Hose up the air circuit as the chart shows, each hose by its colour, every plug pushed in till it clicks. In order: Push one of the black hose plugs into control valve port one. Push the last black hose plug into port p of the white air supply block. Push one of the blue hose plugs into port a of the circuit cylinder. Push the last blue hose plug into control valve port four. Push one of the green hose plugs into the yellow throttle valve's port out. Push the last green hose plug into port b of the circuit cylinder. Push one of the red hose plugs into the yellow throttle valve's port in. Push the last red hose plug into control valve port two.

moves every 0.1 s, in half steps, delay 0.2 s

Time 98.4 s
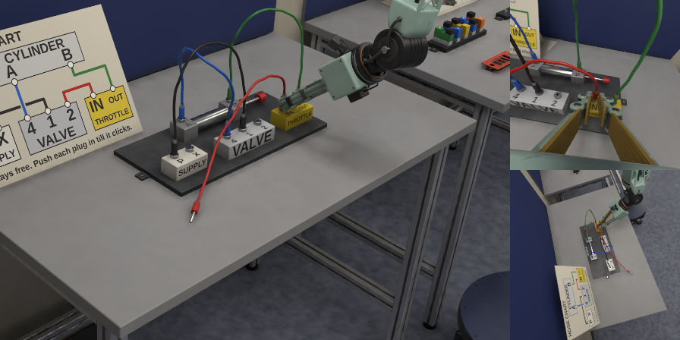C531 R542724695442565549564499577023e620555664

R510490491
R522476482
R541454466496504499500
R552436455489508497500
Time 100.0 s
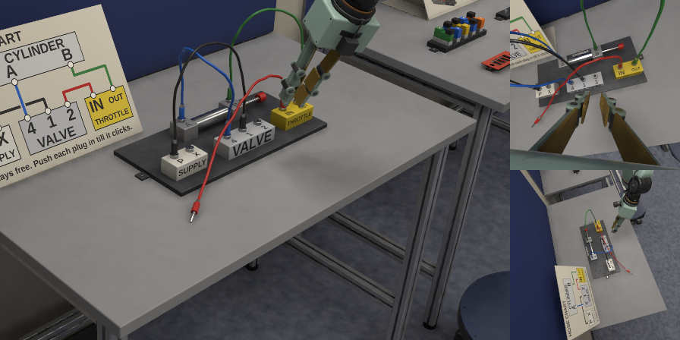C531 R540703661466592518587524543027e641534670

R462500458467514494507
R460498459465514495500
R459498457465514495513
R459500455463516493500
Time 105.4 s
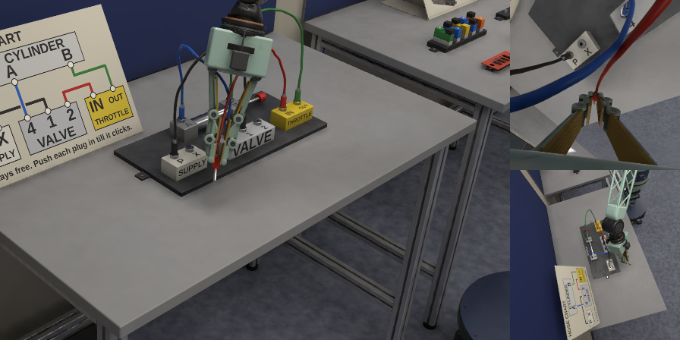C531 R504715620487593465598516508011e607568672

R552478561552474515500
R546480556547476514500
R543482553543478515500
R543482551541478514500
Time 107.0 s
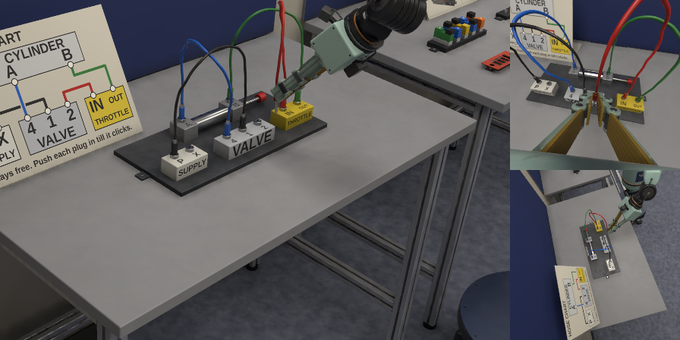C531 R534704669444574538560504580011e637540661

R484538510503500503500
R500518500
hold
hold
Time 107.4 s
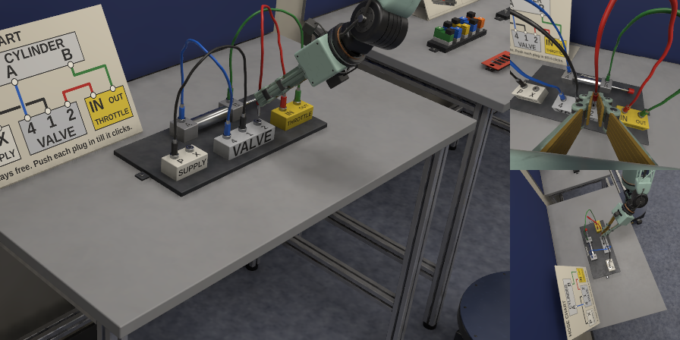C531 R526712677442570541558502581011e627549661

hold
hold
hold
hold
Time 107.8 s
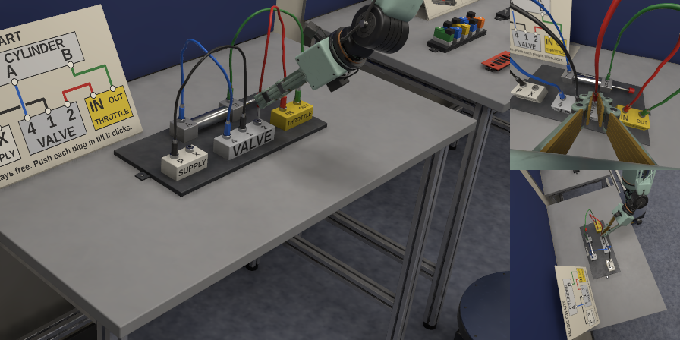C531 R527713677441570541558501581011e627549661

hold
hold
hold
R498504501
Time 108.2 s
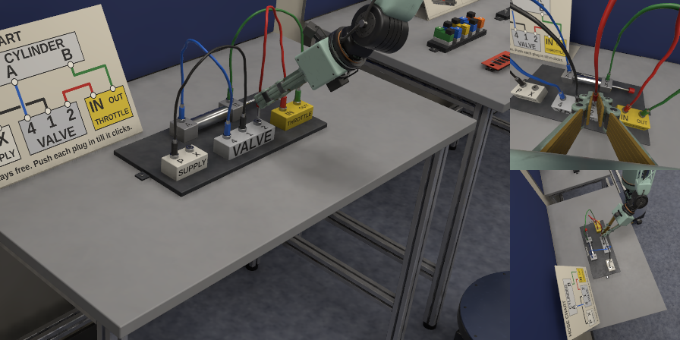C531 R526713677441570541558501581011e627549661

R498510501
R498514501
R500512500
R500510500
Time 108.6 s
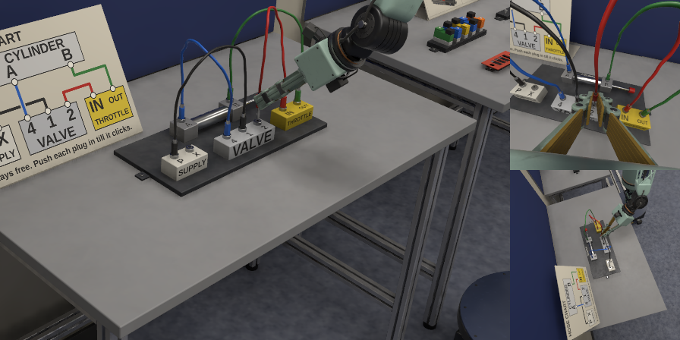C531 R526714677441570541558501581011e626550661

R500512500
R501514502
R501512502
R499512502
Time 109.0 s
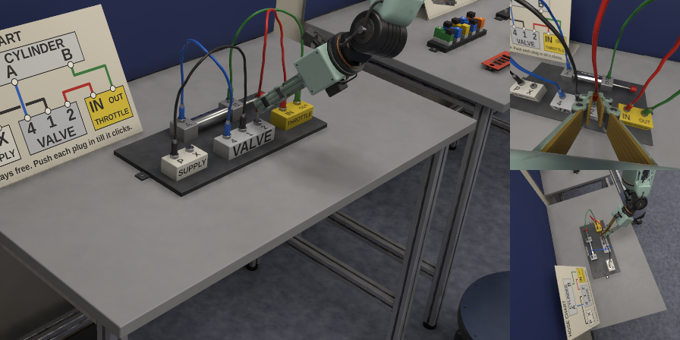C531 R526717677441570541558501581011e625552660

R499514502
R499516502
R499516502
R499516502
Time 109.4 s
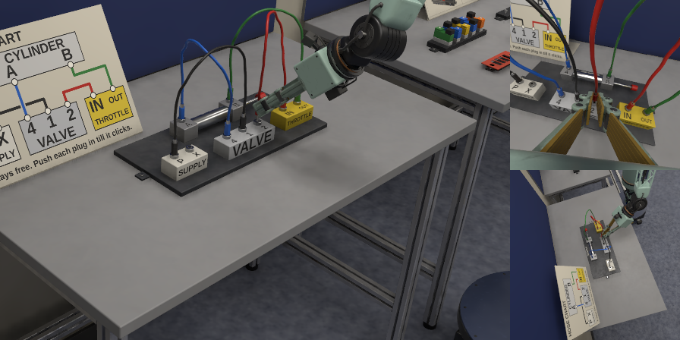C531 R526719677441570541558502581011e623553660

R499518502
R499520502
R499522502
R499522502
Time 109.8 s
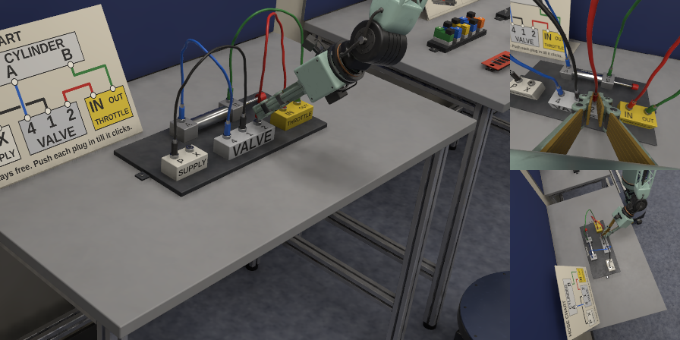C531 R526721677440569541558502581011e622555659

R499522502
R499518502
R500500500500500500500
hold
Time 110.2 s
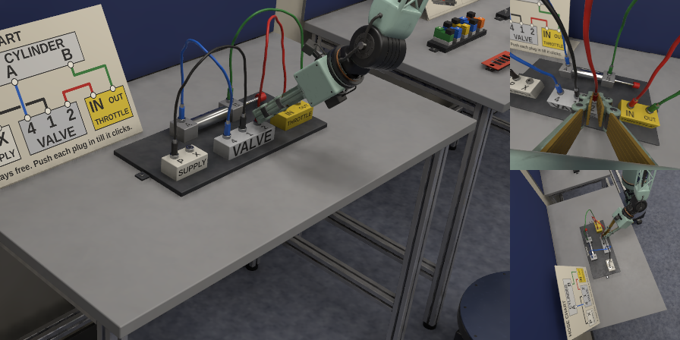C531 R526723676440569541558502581011e621556658

hold
R498500501
hold
hold
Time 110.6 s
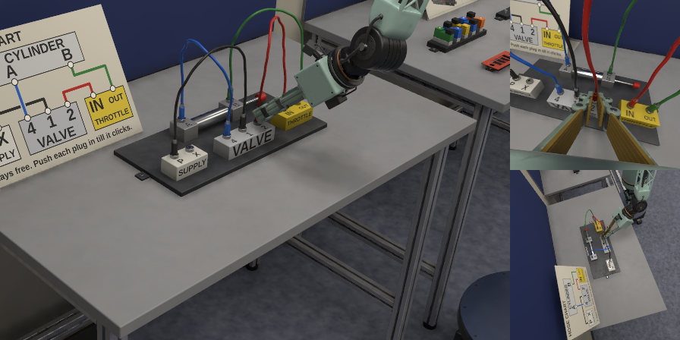C531 R526723676440569541558502581011e621556658

hold
hold
R498498501500500500517
hold
hold
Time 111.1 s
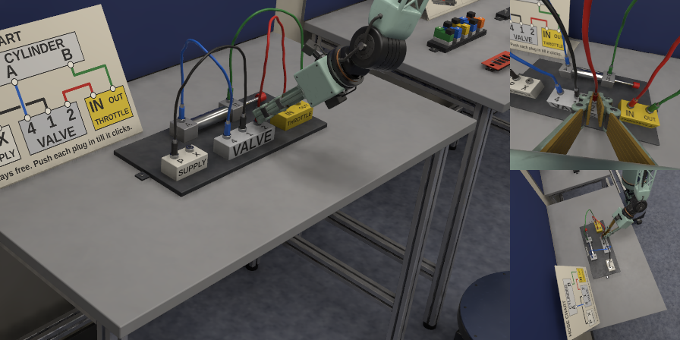C531 R526723676440569541558502581011e621556658

hold
R504498499
R511490493
R521478486
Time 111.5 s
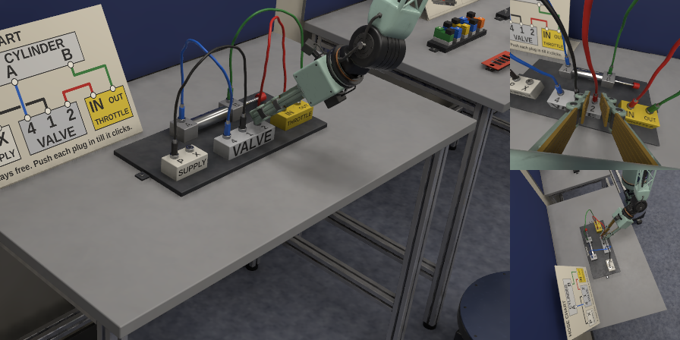C531 R526722677440569541558502581028e621556658

R536458474
R552440463500500500507
R563428458
R568426459499502498522
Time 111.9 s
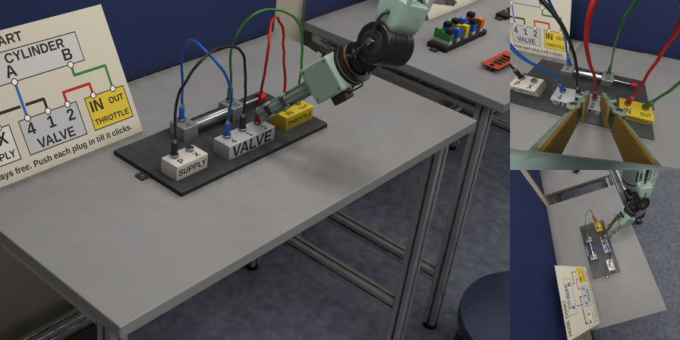C531 R530718674440569541558502581028e626552657

R575430461
R581436462501502498515
R580444466
R577450469
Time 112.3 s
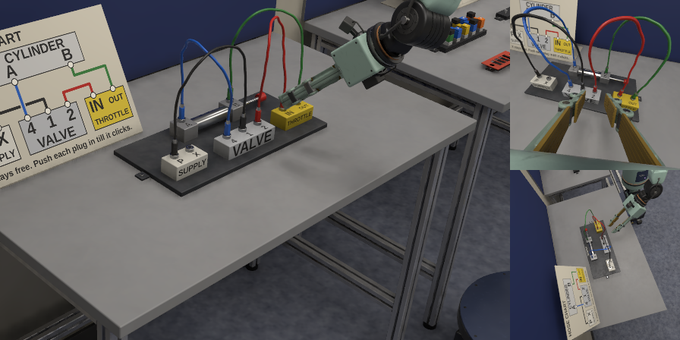C531 R545703665440569540558503582050e642539654

R560462478
R540476485
R517492493
hold
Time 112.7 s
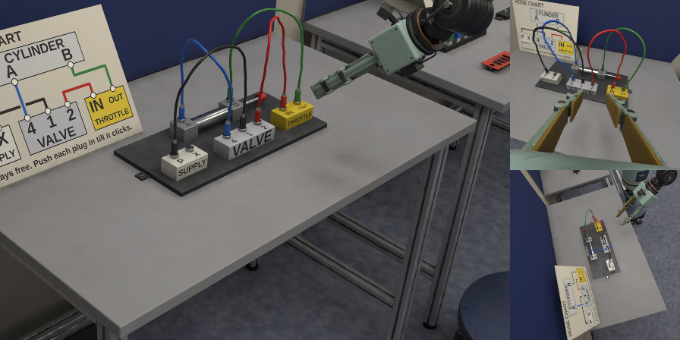C531 R560692658439569540557503582062e656529652

hold
hold
hold
R500500500
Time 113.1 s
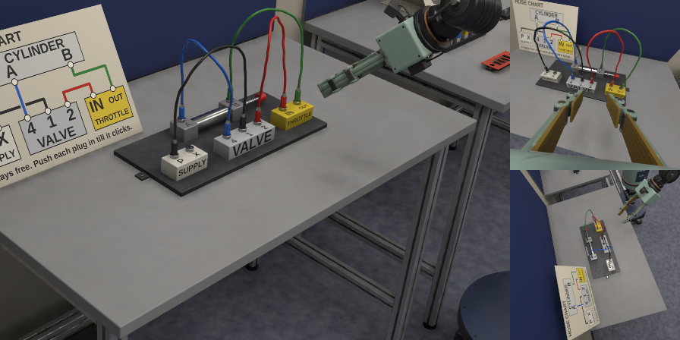C531 R562691657440569541558502581062e658528652

hold
hold
hold
hold
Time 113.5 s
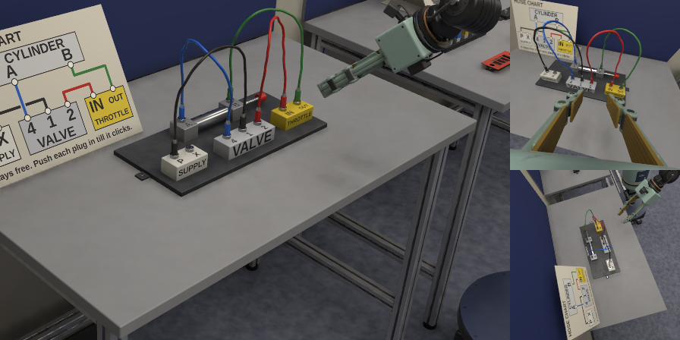C531 R562691657441569541558502581062e658528652

hold
hold
hold
hold
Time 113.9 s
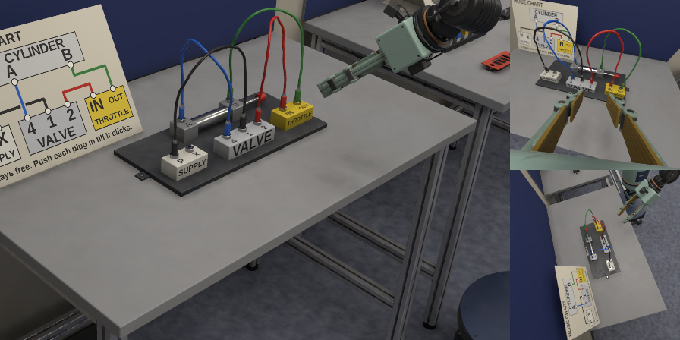C531 R562691657441569541558502581062e658528652

done
